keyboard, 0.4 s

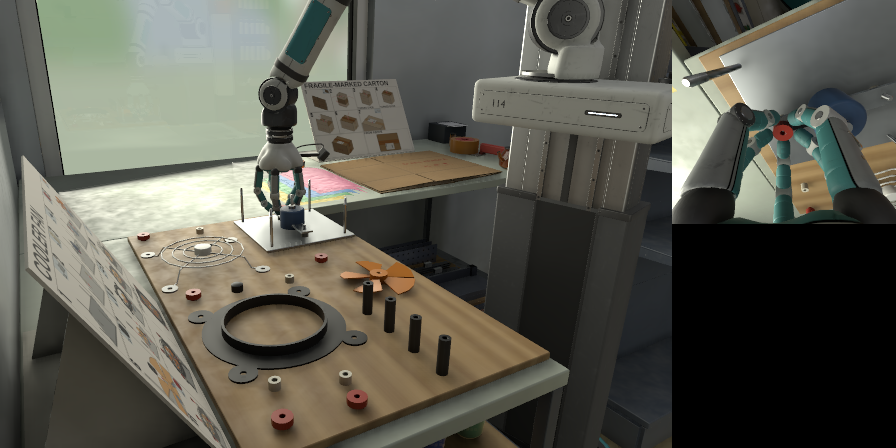R -122 369 1170, 0 100 0, -70 0 -71, 28, tips 0 -22 146, 20 -6 146, 13 17 146, -13 18 147, -21 -7 146. Base. Camera 1243, 0 33 94, 100 -1 0

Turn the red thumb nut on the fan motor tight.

> r16 w1 q21 x10 thumb 0 4 0 index -5 1 0 middle -3 -4 0 ring 4 -3 -1 little 5 2 0
